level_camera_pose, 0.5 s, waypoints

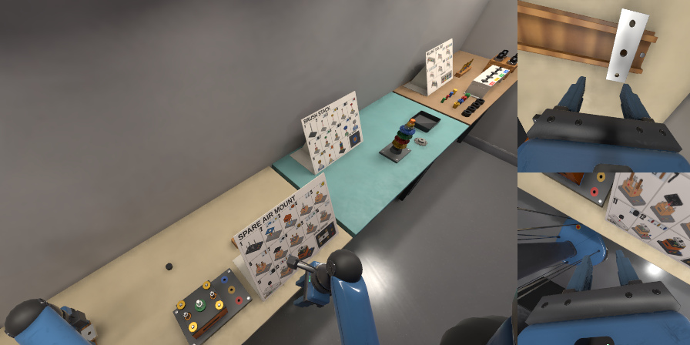R 121 752 208, -31 95 2, 20 5 98, 44. L -514 855 121, 6 100 -1, -64 5 77, 64. Base. Camera 1765, 0 74 67, 100 0 0
R530688302469595502520505598044 L372714280506600499436505577064 B500500500

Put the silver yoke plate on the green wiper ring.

L357721276500600500436500577064
